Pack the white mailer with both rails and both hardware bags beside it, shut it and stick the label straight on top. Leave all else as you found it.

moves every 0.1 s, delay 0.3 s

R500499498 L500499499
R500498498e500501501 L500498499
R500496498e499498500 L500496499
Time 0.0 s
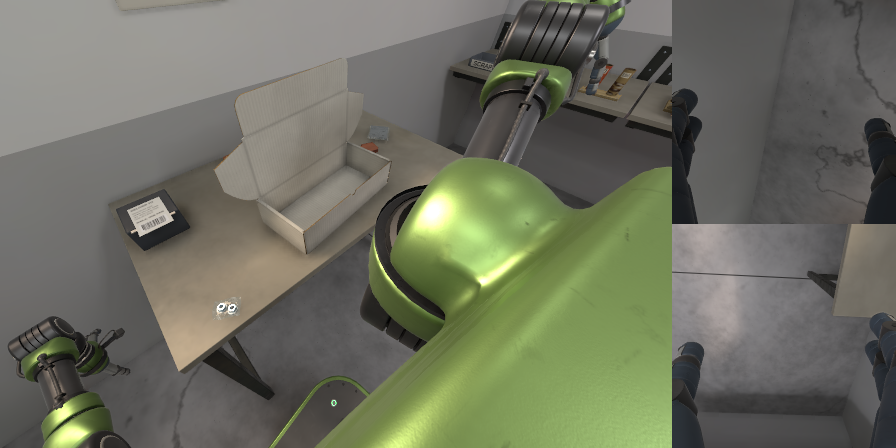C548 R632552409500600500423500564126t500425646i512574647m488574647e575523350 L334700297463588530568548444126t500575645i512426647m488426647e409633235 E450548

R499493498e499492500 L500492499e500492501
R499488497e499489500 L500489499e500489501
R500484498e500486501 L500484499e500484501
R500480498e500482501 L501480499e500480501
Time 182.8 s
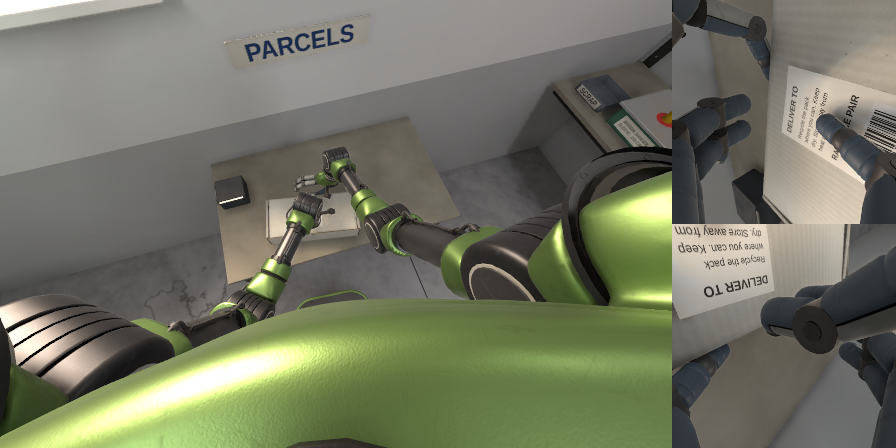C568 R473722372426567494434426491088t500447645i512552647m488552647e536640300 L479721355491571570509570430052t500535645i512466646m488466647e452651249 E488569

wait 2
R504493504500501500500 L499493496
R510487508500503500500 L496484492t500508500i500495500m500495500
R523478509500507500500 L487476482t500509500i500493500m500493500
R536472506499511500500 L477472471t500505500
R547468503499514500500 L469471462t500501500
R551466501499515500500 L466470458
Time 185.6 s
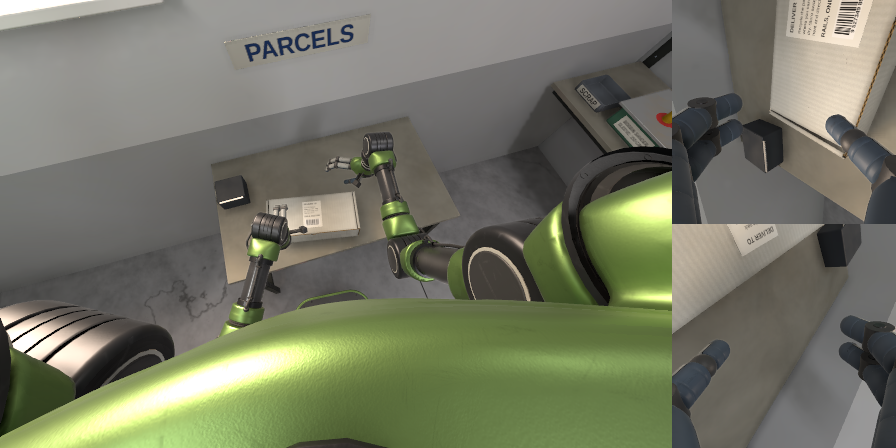C568 R505700377428567517435426515087t500447645i512552647m488552647e550648285 L458700330491571570509571430066t500543646i512460646m488460647e444651219 E488569

done
